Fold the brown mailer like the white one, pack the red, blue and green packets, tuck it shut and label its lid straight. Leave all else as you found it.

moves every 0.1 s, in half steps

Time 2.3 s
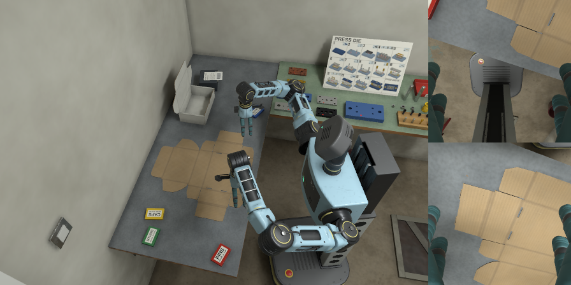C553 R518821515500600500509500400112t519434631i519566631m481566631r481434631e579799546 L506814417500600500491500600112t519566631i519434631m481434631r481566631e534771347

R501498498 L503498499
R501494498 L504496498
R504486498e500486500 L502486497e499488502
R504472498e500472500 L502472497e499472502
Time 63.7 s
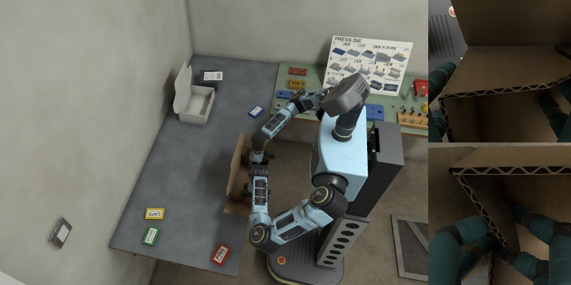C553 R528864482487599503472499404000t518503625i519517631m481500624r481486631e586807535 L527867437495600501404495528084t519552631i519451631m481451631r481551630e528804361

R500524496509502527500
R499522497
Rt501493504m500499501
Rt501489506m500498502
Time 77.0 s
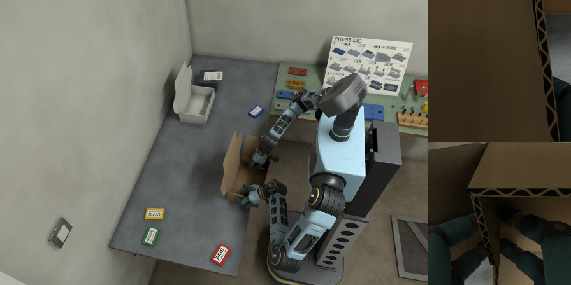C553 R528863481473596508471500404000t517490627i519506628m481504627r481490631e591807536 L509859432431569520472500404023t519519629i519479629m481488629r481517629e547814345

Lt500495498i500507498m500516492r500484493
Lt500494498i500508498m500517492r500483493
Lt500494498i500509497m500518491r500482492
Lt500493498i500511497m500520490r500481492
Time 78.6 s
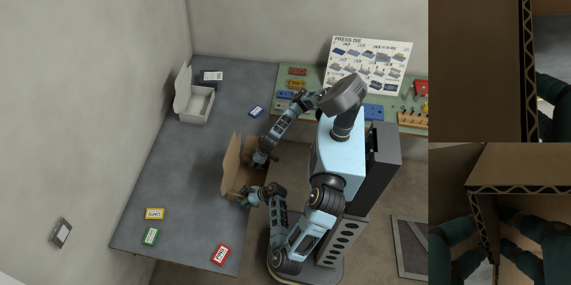C553 R528863481473596508471500404000t517490627i519506628m481504627r481490631e591807536 L509859432432569526468504405016t519516627i519483628m481490628r481515629e547812343

L501498498515516495500
L502498497515516495500
L501498498515516495500m500525485
L501498498512514496500r500478489
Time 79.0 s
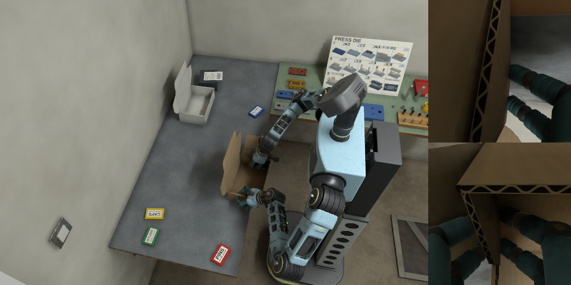C553 R528863481473596508471500404000t517490627i519506628m481504627r481490631e591807536 L509859432436568536461512409012t519514627i519485627m481490628r481513628e547808337

L501498498509510496500t500494498i500510495
L501498498506506499500i500509496
L503498499502502501500r500480490
L502500501497498501500i500507497
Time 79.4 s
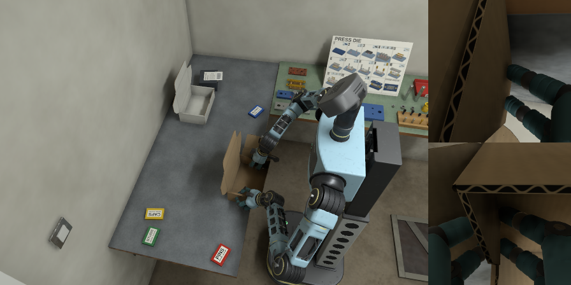C553 R528863481473596508471500404000t517490627i519506628m481504627r481490631e591807536 L509859431439567541458516411007t519513627i519489626m481491628r481511627e547806334

L503500502492492502500t500494498i500508497m500527483r500479489
L502500504489488503500t500491496i500511494m500530479r500475485
L502498504488486504500t500489495i500515492m500532476r500472482
L502498504485484505500t500488494i500514492m500533474r500470480
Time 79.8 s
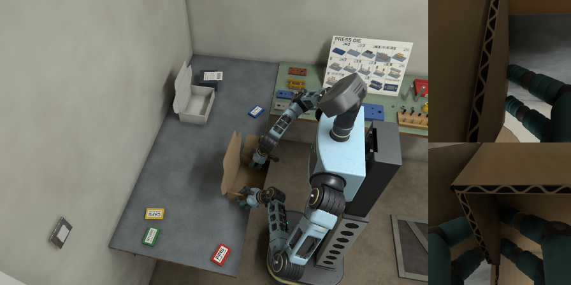C553 R528863481473596508471500404000t517490627i519506628m481504627r481490631e591807536 L509859432435569533463509407004t519512626i519491625m481492628r481511627e547809338

L503498502485482505500
L503498502485482505500
L503500502488486504500
Li500512493
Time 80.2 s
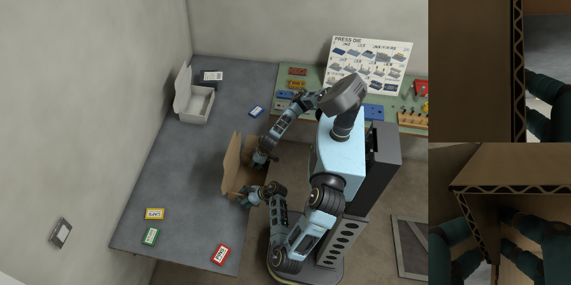C553 R528863481473596508471500404000t517490627i519506628m481504627r481490631e591807536 L509859432431569521471501404004t519512626i519492625m481492627r481511627e547813344

Li500512494
hold
L502498501500498500500
Li500511494
hold
L500500500t500490496i500508497m500528480r500473483
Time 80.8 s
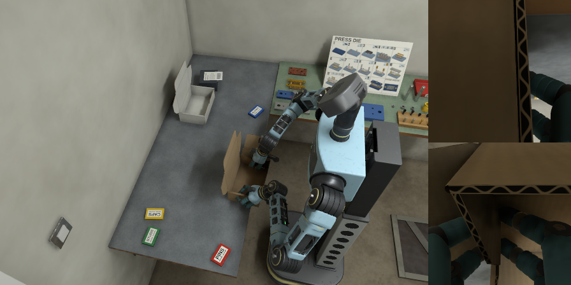C553 R528863481473596508471500404000t517490627i519506628m481504627r481490631e591807536 L509859432431569520472500404004t519512626i519492625m481492627r481511627e547814345

L501508498t500496499i500500501m500522486r500480489
L501516498t500499500i500494503m500518490r500485493
L503520499t500501500i500491503m500514492r500488494
L503524499t500503501i500490503m500512494r500490496
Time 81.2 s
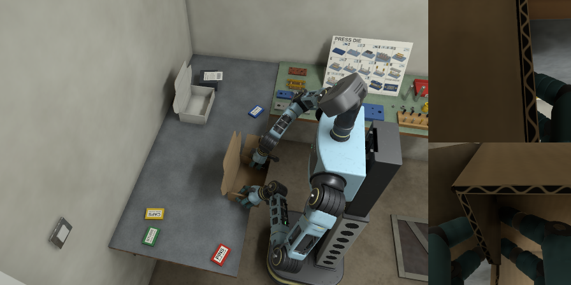C553 R528863481473596508471500404000t517490627i519506628m481504627r481490631e591807536 L509860432430569520472500404012t519514627i519486628m481492627r481512628e547814345

L503524499t500504502i500496501m500510495r500492497
Lt500502500i500498500m500507497r500493497
Lt500501500i500499500m500506498r500494498
L499516497t500501500i500497500m500505498
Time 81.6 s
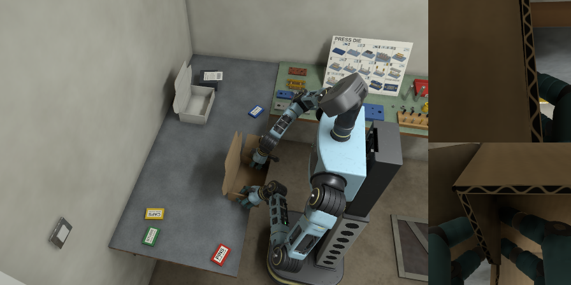C553 R529863481473596508471500404000t517490627i519506628m481504627r481490631e591807536 L510861432432571520472500404018t519517628i519482628m481492627r481514628e547814345

Lr500494498
Lm500504498r500495498
L497514498t500501500i500498500
Li500498501m500504499
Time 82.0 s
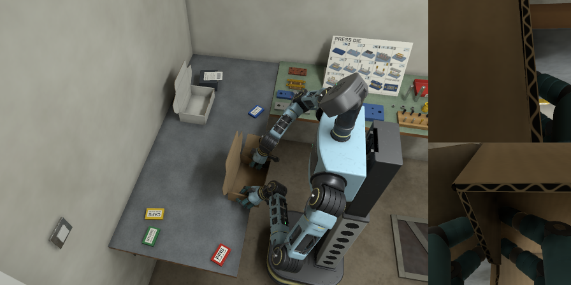C553 R529863481472596508471500404000t517490627i519506628m481504627r481490631e591807536 L510862432433571520472500404022t519518628i519479629m481492627r481514628e547814345

L498500499500500500500
hold
Lt500495500i500506499m500510498r500489498
Lm500510497r500489497
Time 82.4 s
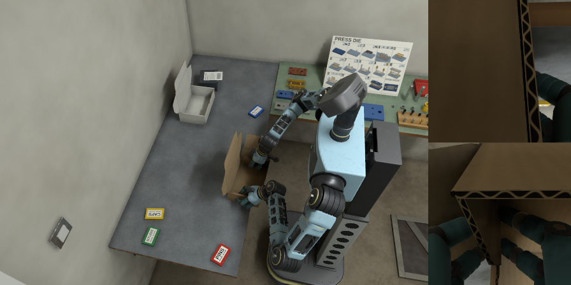C553 R528864481473596508471500404000t517490627i519506628m481504627r481490631e591807536 L509862432434572519472500404019t519516628i519481629m481492628r481514629e547814345

Lr500489497
R503500499 L503502499
hold
R501502498e502490497 Le503490502
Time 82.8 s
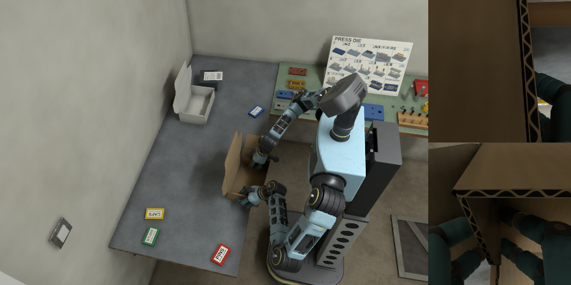C553 R528864481473596508471500404000t517490627i519506628m481504627r481490631e591807536 L510861432433572520472500404014t519515629i519484628m481492629r481513629e547814345

Re503482495 L500504500e505480503
Re504472493 Le509472505
Re504468493 Le507466507
Re505464491 Le509462508
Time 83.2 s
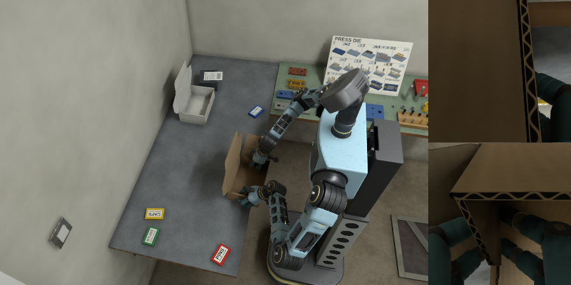C553 R528864481473596508471500404000t517490627i519506628m481504627r481490631e591803535 L510861432433572520472500404014t519515629i519484628m481492629r481513629e548810346

Re505462489 Le509460508
Re505460489 Le510460511
Re504460490 L503504499e510460511
Re504464490 Le510464511
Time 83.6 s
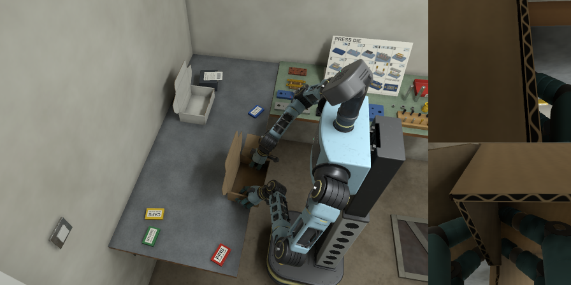C553 R528864481473596509471500404000t517490627i519506628m481504627r481490631e592797533 L510861432433572520472500404014t519515629i519484628m481492629r481513629e549803347

R503498499e504468490 Le508468510
Re503474492 L501502498e506474509
Le505482508
hold
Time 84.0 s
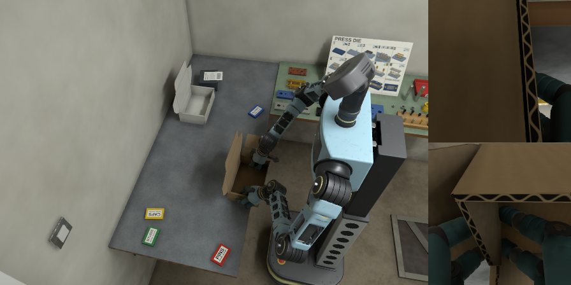C553 R528864481473596508471500404000t517490627i519506628m481504627r481490631e592792532 L509861432433572520472500404014t519515629i519484628m481492629r481513629e550798349

hold
hold
Ri500496498m500496498r500513495 L503508499
Rt500501499i500498499m500498499r500505498 L502512501t500493497i500508497m500518491r500482492
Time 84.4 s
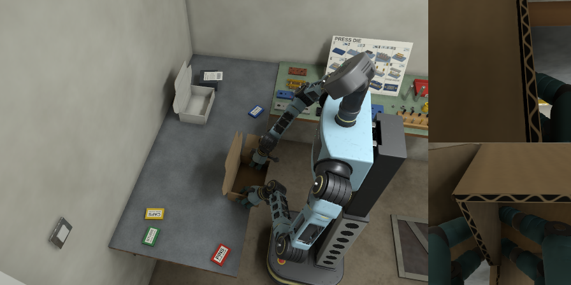C553 R528864481473596508471500404000t517490627i519506628m481505628r481490631e593792532 L510862432433572520472500404014t519515629i519484628m481492629r481513629e550798349

Rt500499500i500501500m500500499r500499500 Lt500488494i500516493m500525485r500475486
R500498500499500497500t500497500i500503500m500501499r500496500 Lr500474486
R499492502498500492500t500496501i500505500m500503500r500495500 Li500509496m500526484
R499486502495500485500t501483503i500519502m500520502r500481500 L503510499t500489495m500525485r500475486
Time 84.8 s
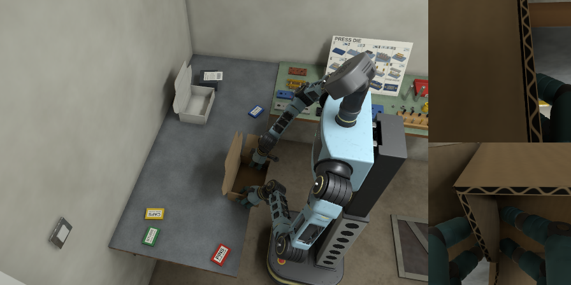C553 R528863481475597508471500404008t517486627i519510629m481508628r481485631e592792532 L509862432434572519472500404004t519513628i519492625m481493629r481512629e550798349

R499476502493500477500t501471504i500531502m500532503r500471500
R501462503487500471500t501463503i500539502m500540503r500464500
R506440506484500476500t501472501m500530501
R510418511479500485500t501480499i500518500m500518500r500485499
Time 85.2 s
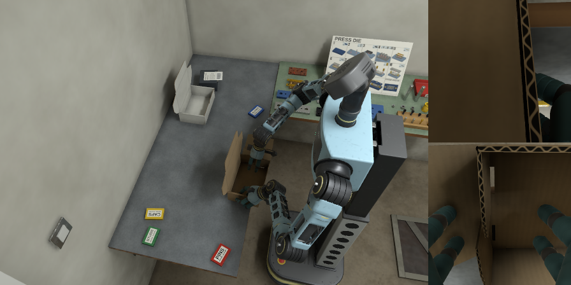C553 R529856482489599501471497404084t518448631i519548632m481547632r481450632e589790533 L509862432434572519472500404004t519513628i519492625m481493629r481512629e550798349

R515404518474498496500t501495499m500508499
R519400523471496505500t500501500
R519414530466496510500
R518432535460496511500t500502500m500501500
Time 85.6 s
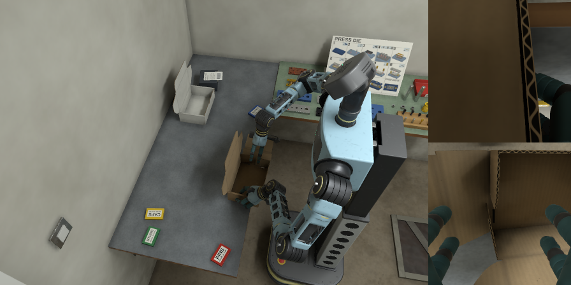C553 R531842485487598486473483405090t519446631i519552632m481552631r481447631e595781543 L509862432434572519472500404004t519513628i519492625m481493629r481512629e550798349

R515448537455496512500
R514456539453498511500
R513458541452498513500
R513460541453498511500
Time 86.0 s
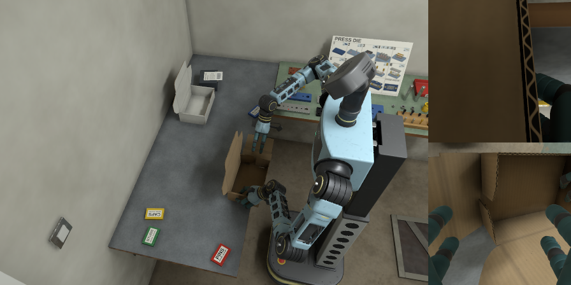C553 R534833491481589457477454414090t519447631i519553632m481553631r481447631e607767552 L510862432434572519472500404004t519513628i519492625m481493629r481512629e550798349

R511464542452498513500
R509466543453498511500
R506470544453498511500
R503472544453498511500
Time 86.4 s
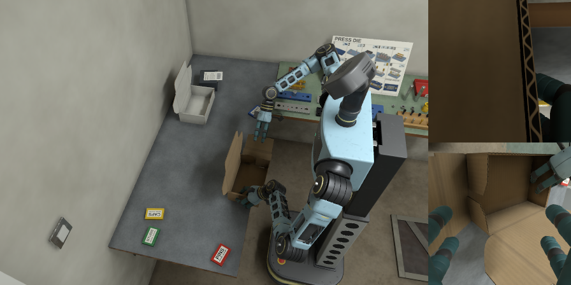C553 R536827498477573435482431430090t519447631i519553632m481553631r481447631e613756555 L510862432434572519472500404004t519513628i519492625m481493629r481512629e550798349

R503474544452500510500
R503476544452500510500
R503478544452500510500
R503480542453500511500
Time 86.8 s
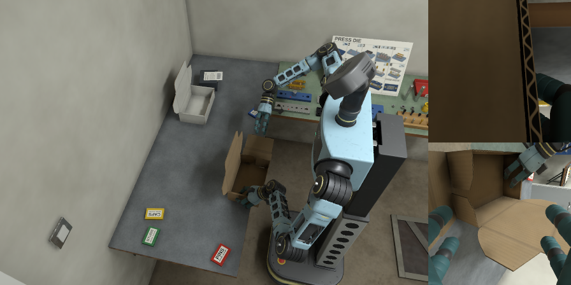C553 R536824505475554420485416448090t519447631i519553632m481553631r481447631e615755555 L510862432434572519472500404004t519513628i519492625m481493629r481512629e550798349

R502484527467500508500
hold
hold
R501500498497500501500
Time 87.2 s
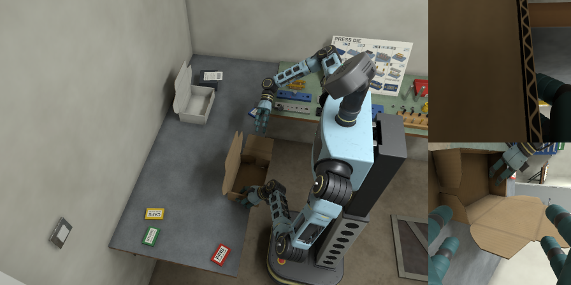C553 R536821508473541413488409461090t519447631i519553632m481553631r481447631e615758554 L510862432434572519472500404004t519513628i519492625m481493629r481512629e550798349

R501500498
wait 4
R502500497
hold
hold
hold
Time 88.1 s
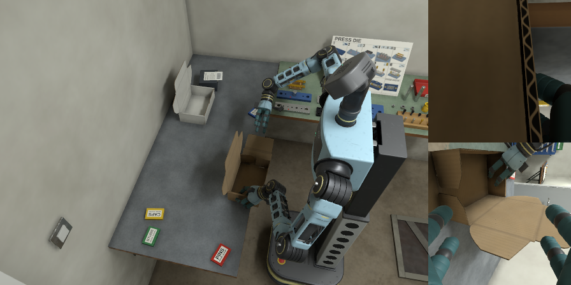C553 R536821508473540413488408461090t519447631i519553632m481553631r481447631e615758554 L510862432434572519472500404004t519513628i519492625m481493629r481512629e550798349

R512530526494500501500
R520562555489500503500
R526588572482500506500
R524598564480500506500
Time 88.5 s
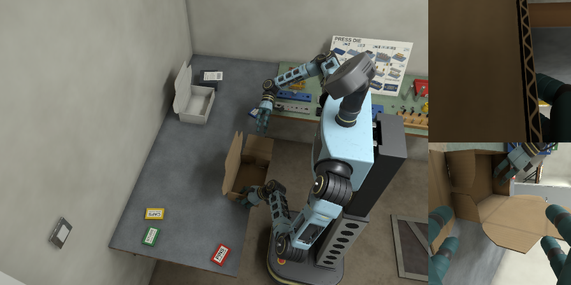C553 R539829516472535411490406466090t519447631i519553632m481553631r481447631e615765552 L510862432434572519472500404004t519513628i519492625m481493629r481512629e550798349

R511590523482500506500e464590456
R497574475485500505500e464572459
R482558437491500504500e472554466
R475548419493500503500
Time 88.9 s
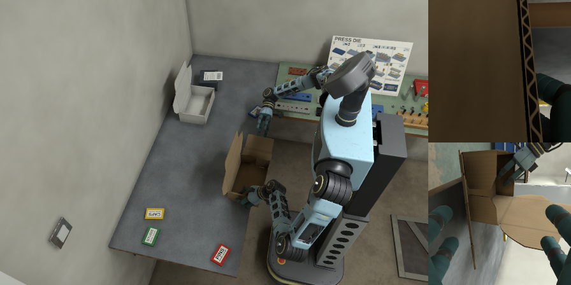C553 R539843515472525407493403476090t519447631i519553632m481553631r481447631e609779545 L510862432434572519472500404004t519513628i519492625m481493629r481512629e550797349

R474540413494500501500
R474530416492500502500
R478508425488502504500
R481484436482502506500e499530471
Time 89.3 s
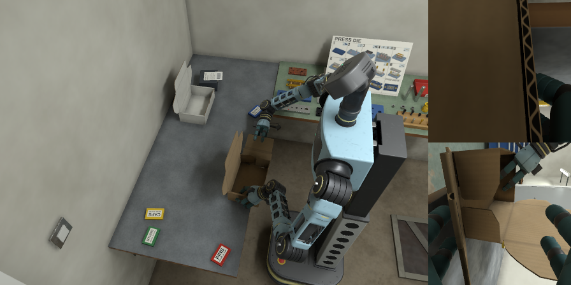C553 R535848502471520406494402481090t519447631i519553632m481553631r481447631e606786539 L510862432434572519472500404004t519513628i519492625m481493629r481512629e550798349

R484468446473502509500e498532468
R486464451465500511500e493538458
R486472454465500511500e487544452
R489480458468500511500e485542448
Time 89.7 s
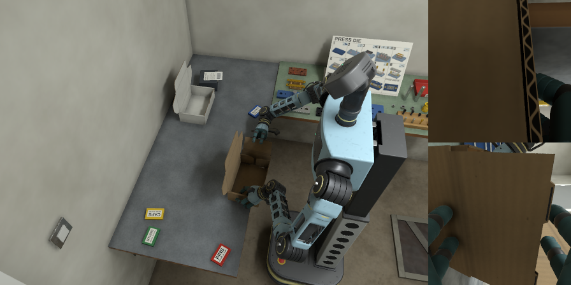C553 R532843494470504405499400496090t519447631i519553632m481553631r481447631e605792533 L510862432434572519472500404004t519513628i519492625m481493629r481512629e550797349

R491490469479500508500e486530461
R496494483488500504500
Rr500501500
hold
